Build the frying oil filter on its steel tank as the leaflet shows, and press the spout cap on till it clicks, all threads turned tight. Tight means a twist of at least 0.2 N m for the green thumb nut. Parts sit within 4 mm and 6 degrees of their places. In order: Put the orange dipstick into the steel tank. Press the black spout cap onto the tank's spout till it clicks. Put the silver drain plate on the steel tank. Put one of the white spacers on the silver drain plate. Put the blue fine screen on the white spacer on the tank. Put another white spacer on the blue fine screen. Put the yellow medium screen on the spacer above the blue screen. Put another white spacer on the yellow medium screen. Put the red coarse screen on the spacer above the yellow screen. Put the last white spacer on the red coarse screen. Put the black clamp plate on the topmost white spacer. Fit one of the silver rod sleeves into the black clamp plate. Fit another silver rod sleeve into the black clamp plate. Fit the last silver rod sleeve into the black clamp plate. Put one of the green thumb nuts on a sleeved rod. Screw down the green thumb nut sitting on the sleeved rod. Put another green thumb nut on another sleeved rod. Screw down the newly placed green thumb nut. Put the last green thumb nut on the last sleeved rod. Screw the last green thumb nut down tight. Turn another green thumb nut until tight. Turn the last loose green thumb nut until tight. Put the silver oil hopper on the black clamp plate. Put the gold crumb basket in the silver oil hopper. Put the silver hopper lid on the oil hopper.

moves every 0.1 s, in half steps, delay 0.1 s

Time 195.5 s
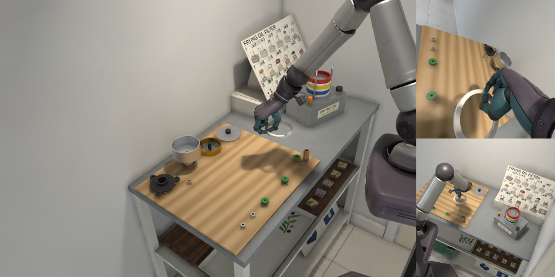C536 R539685511500600500401500485000t517535606i519554608m507545563r490543556l478541551e601562482

R564468597500546500500
R564470595500546500500
R566470595500546500500
R566468595502546500500
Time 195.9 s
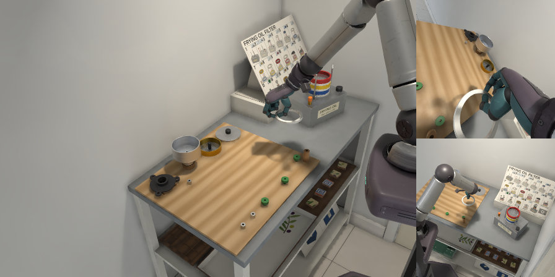C536 R550680528500600500401500512000t517535606i519554608m507545563r490543556l478541551e606560481

R566468595502546500500
R564468595500546500500
R564470595500544500500
R564470597500546498500
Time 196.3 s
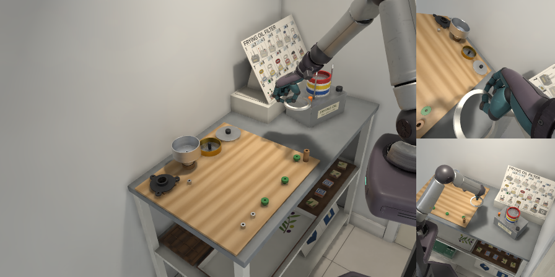C536 R562674547500600500409500542000t517535606i519554608m507545563r490543556l478541551e608559481

R566470595502546498500
R564468595502546500500e483510507
R564468595502546500500
R564468595500546500500
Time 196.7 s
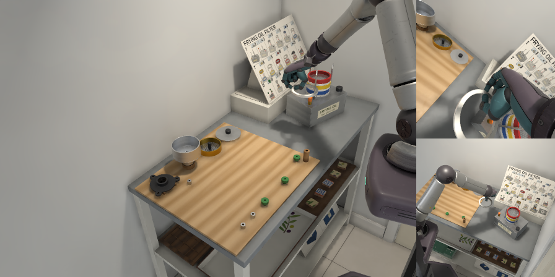C536 R572670562500600500422500563000t517535606i519554608m507545563r490543556l478541551e607560482

R566470595500546500500
R566468595502546500500
R566468595502546500500
R568466599502542498500
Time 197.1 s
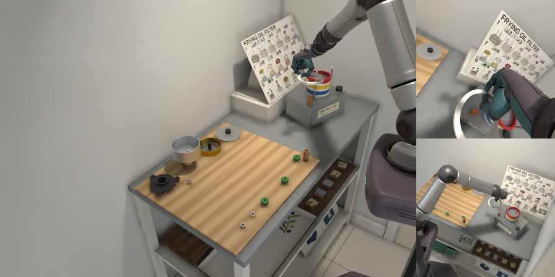C536 R584664581500600499445500583000t517535606i519554608m507545563r490543556l478541551e602566487

R570468605502538498500
R571470609502532500500
R570478607500526500500
R561492590500516500500
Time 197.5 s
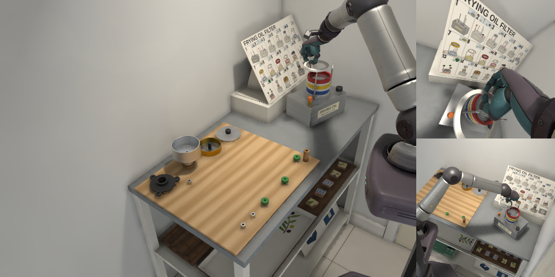C536 R596659600500600500464500593000t517535606i519554608m507545563r490543556l478541551e601575496

R549508566
R529510536502504500500
hold
R504498502
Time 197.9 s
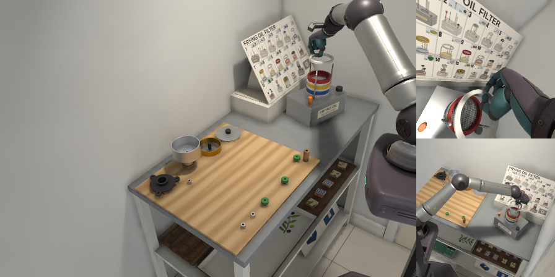C536 R604660611500600499470501595000t517535606i519554608m507545563r490543556l478541551e603583502

hold
hold
hold
hold
R500498494
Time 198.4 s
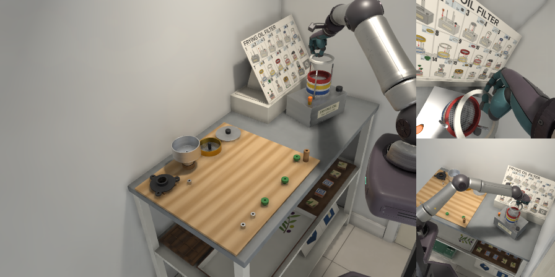C536 R604660611500600500470500595000t517535606i519554608m507545563r490543556l478541551e604583502

hold
hold
R500496496
hold
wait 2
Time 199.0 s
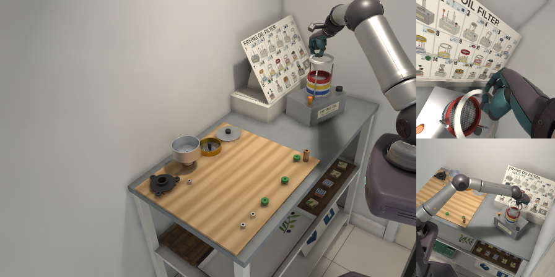C536 R604660611500600500470500595000t517535606i519554608m507545563r490543556l478541551e604583502

R502498496
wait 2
R498506498
R496516498
R496524498e492516507
R498528498e493516509
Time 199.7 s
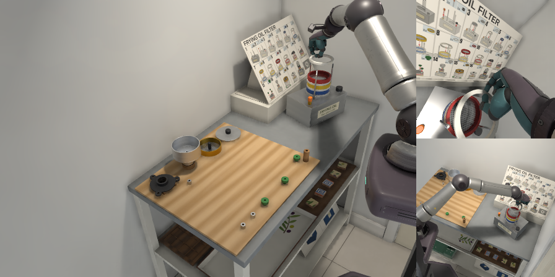C536 R604661611500600500470500595000t517535606i519554608m507545563r490543556l478541551e603583502

R502534498
R502540498
R502554496
R502562496
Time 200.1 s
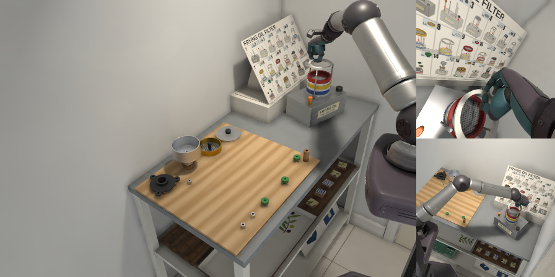C536 R603667611500600500470500595000t517535606i519554608m507545563r490543556l478541551e603586503

R502554496
R502538498
R502518498
R500506498
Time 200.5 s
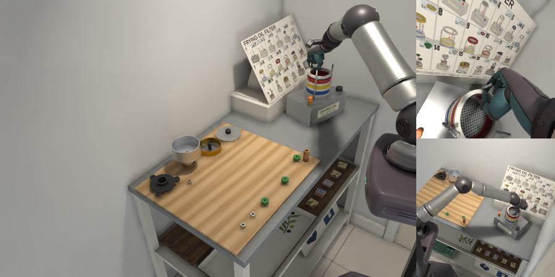C536 R603678611500600500470500595000t517535606i519554608m507545563r490543556l478541551e604590506

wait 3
R502500496t500503499i501496498
Rt500501499i500499499
Rt500499500i500501500
Rt500496500i499503500
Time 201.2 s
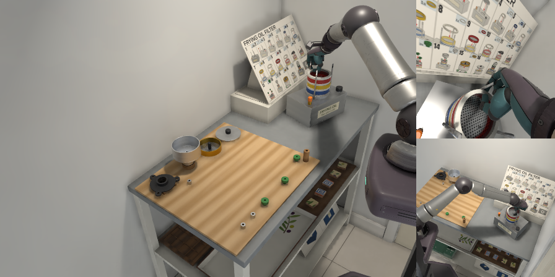C536 R603678611500600500470500595000t517535606i519554608m507545563r490543556l478541551e604590506

Rt500494500i499505500
Rt500493501i499510500m500499505r500498504l500499502
Rt500499500i499507500m500498507l501498505
Rt501502500m499499507r500498507l500499504
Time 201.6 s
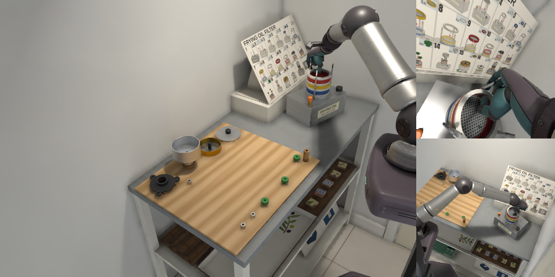C536 R603678611500600500470500595010t517528607i518563608m507543568r490541559l478540554e604590506

Rm499500506r500500504
Rr500500502l500500502
Rr500500502
Rm500500501l501500502
Ri500499500r500500502
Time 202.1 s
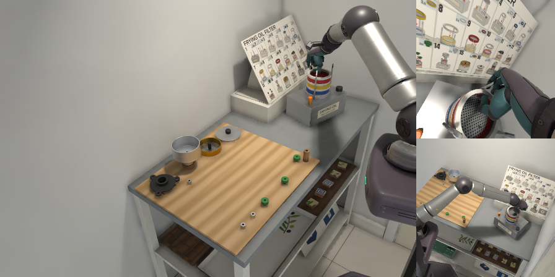C536 R603678611500600500470500595008t518530606i518564608m506543573r490541563l478540557e604590506

Rr500500502l500500502
hold
R500486498l500499501
R500464498
R500438498
R502418496l501500500
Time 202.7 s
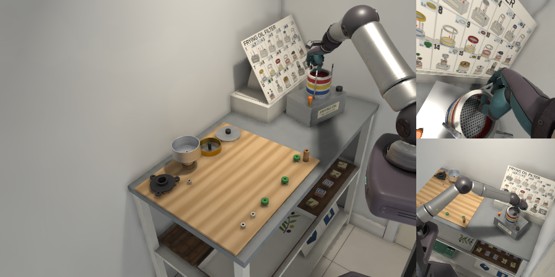C536 R603677611500600500470500595008t518531606i518564608m506543573r490541566l478539559e603589506

R502414496
R502424496
R502446498
R502470498
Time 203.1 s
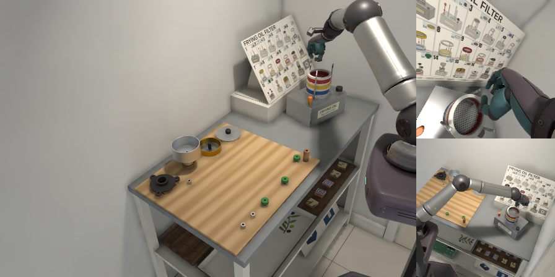C536 R603662611500600500470500595008t518531606i518564608m506543573r490541566l479539559e603583502

hold
hold
hold
Rt500499501i500501502m500501501
Rt500493509i499509511m500501512
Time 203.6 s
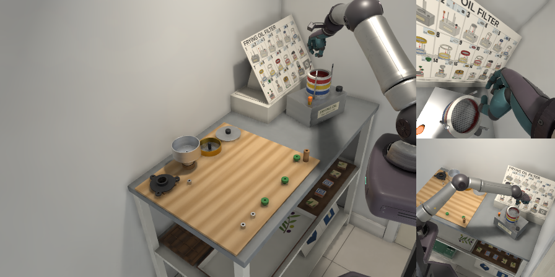C536 R603660611500600500470500595008t518531606i518564608m506543573r490541566l479539559e603583502

Rt501478517i501524517m499515535
Rt500469516i504534513m499537547
Rt498468507i504527504m501557536
Ri505513499m501543515
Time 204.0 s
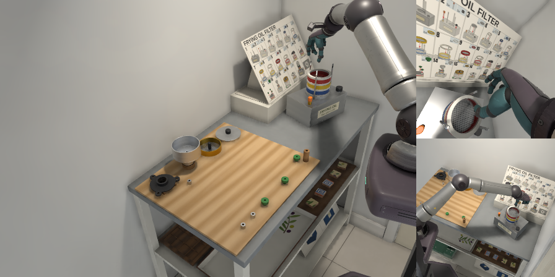C536 R603660611500600500470500595063t518503625i519596626m505568619r490541566l479539559e603583502

Rt498489498i504506498m501527501
hold
hold
R478488480t499512501i500485501m500488500
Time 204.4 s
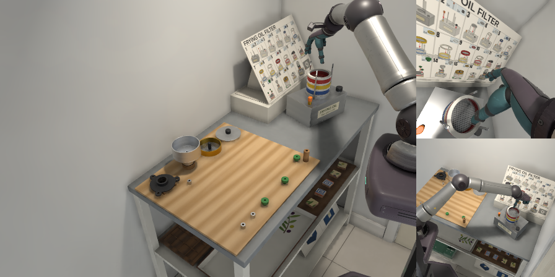C536 R603660611500600500470500595096t516488623i524605624m506606625r490541566l479539559e603583502

R455480461500498500500t499512501i500483501m500488500e465470469
R423482440500496500500t500514501i500486501m500488500
R406496425500492500500t500512500m500488500
R397510418500488500500t500511500i500495500m500489500
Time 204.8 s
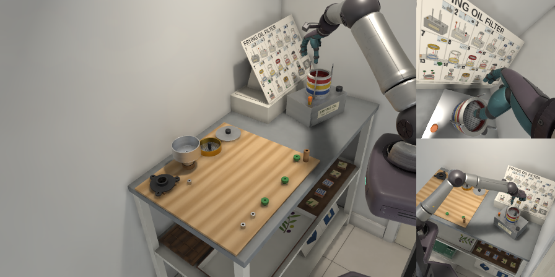C536 R592658603500600500468500595069t515504625i524588626m506590625r490541566l479539559e596576495

R395518416500484500500t500505500m500495500
R393522416500480500500t500503500i500496500m500497500
R391522414500478500500t500503500i500499500m500498500
R391524414500476500500t500501500i500499500
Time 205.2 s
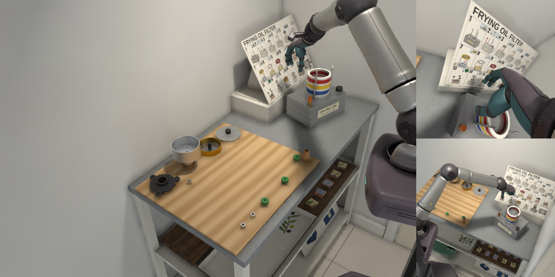C536 R574661589500600500458500591057t515511624i524583625m506583625r490541566l479539559e591570487

R393522414500476500500t500503500i500497500m500498500e473480462
R393524414500476500500t500499500i500499500m501500500e473486464
R393522414500476500500t500499500e473488468
R393524416500476500500t500499500m500501500e476492472
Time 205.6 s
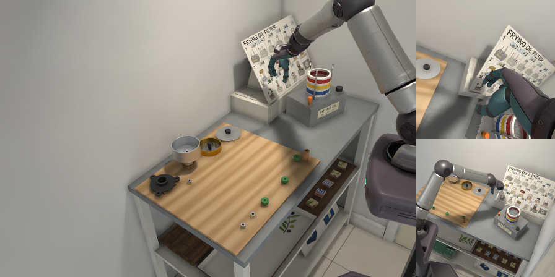C536 R555666575500600500445500584055t515512624i524582625m507582625r490541566l479539559e587567480

R393522416500476502500e476494474
R393524416500476502500
R393524414500474500500
R393524416500474500500
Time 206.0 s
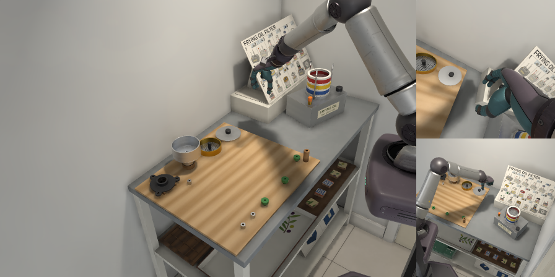C536 R538670563500600501435499576055t515511624i524582625m506582625r490541566l479539559e583566477

R393524416500476500500
R393524416500476502500
R393522416500476502500
R393522416500476502500
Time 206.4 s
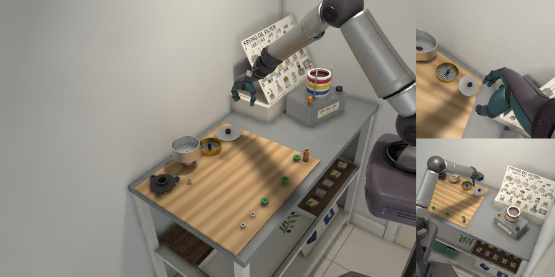C536 R519674548500600501425499566055t515511624i524582625m506582625r490541566l479539559e578567473

R393524416500476500500
R393524416500476500500e448528474
R393524416500476500500e446530472
R393524416500476502500e446534472
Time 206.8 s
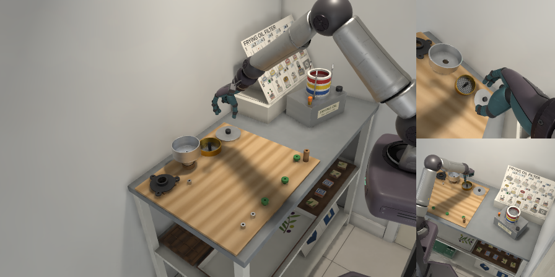C536 R500678534500600500416499554055t515511624i524582625m506582625r490541566l479539559e571571470

R393522418500476502500
R393524418500476502500
R395524418500476502500
R395524416500476502500
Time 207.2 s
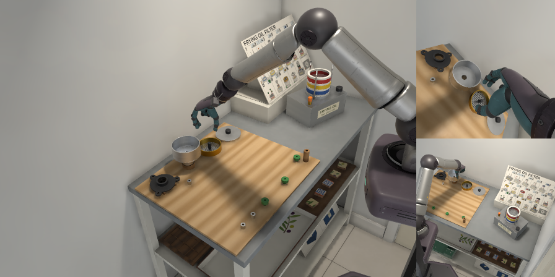C536 R479683519499600500408499540055t515511624i524582625m506582625r490541566l479539559e559579464

R393522416500476502500
R393522416500476500500
R393526418500476500500
R395534420500478502500
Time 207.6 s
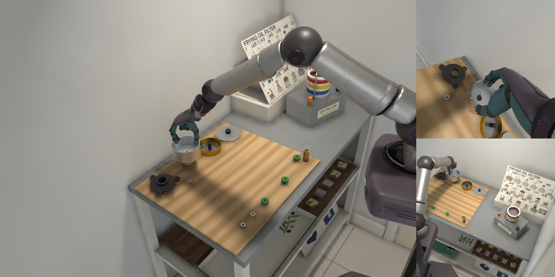C536 R462687506499600500404499528055t515511624i524582625m506582625r490541566l479539559e552586460

R402544423500480502500
R412564431500484502500
R425580440500488502500
R449586458500492502500
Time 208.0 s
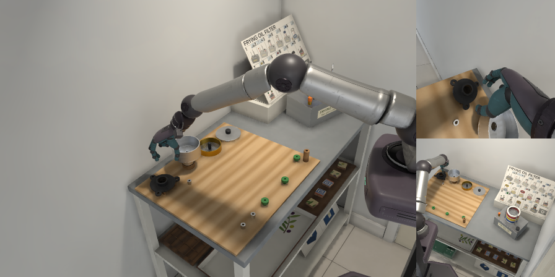C536 R445696493499600500401499517055t515511624i524582625m506582625r490541566l479539559e543600455

R472578476
R489552491
hold
hold
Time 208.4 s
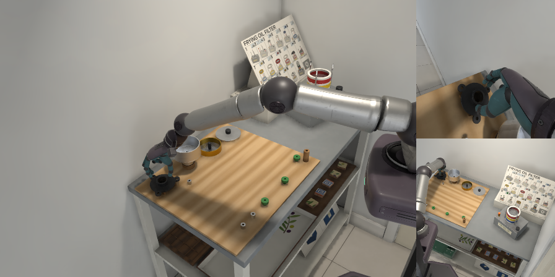C536 R439708489499600500401499514055t515511624i524582625m506582625r490541566l479539559e539615454

hold
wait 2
R504498504
hold
R504498504
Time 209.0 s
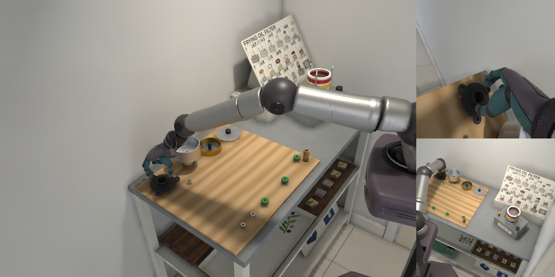C536 R439709489498600500401498514055t515511624i524582625m506582625r490541566l479539559e539616455

R504498502
R504498502
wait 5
R504514500
R504528502
